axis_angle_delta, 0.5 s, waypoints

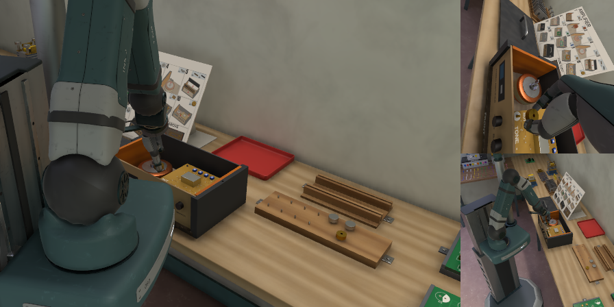R 24 454 127, 19 -2 -98, -32 94 -8, 10, tips 15 30 124, 15 64 125, 7 45 64. Base. Camera 334 -535 722, -11 87 -48, 99 16 5

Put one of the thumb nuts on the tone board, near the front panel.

position: -0.5 0.1 -2.8; rotation: -0.54 -0.22 0.81 1.7; gripper: 0.0; thumb: 0.0 0.6 -0.2; index: 0.1 -0.6 -0.2; middle: 0.0 0.0 0.0
base: 0.0 0.0 0.0
